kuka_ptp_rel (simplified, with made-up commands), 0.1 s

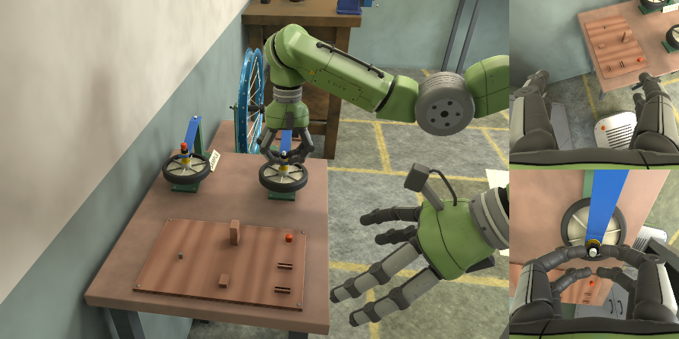R joints 9 -12 57 66 64 -147 -142, 478 -245 855, -1 8 -100, -97 -24 0, 15, tips 18 -17 131, 18 14 131, -18 10 131, -18 -12 131. L joints -14 -68 37 141 22 -76 107, 341 133 957, 69 -17 -70, -28 -96 -5, 126, tips 18 74 147, 18 -74 147, -18 -74 147, -18 74 147. Torso joints 704. Base. Camera 420 490 1333, 14 -82 -56, -99 -17 -1

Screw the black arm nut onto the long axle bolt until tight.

R: PTP_REL {A1 -0.05, A2 -0.69, A3 1.38, A4 -1.14, A5 -2.10, A6 2.72, A7 9.17}
R: GRIP(0.0)
R: SET_thumb({thumb_x 0.0, thumb_y 2.4, thumb_z -1.1})
R: SET_index({index_x 0.0, index_y -3.8, index_z -2.1})
R: SET_middle({middle_x 0.0, middle_y -4.3, middle_z -2.2})
R: SET_ring({ring_x 0.0, ring_y 4.5, ring_z -1.8})
